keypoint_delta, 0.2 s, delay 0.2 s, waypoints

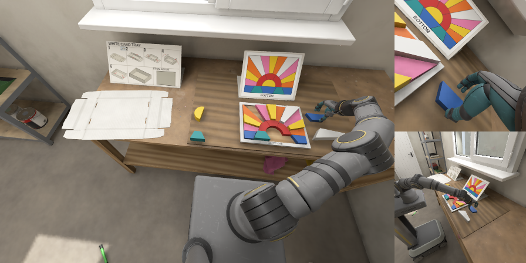R 595 643 478, 0 100 0, 10 0 99, 50, tips 12 8 105, 18 71 106, 4 71 105. Base. Camera 691, 0 86 51, 100 0 0

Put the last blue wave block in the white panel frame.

R500520501501499495501499504t500499500i500500500m500500500 B500500500
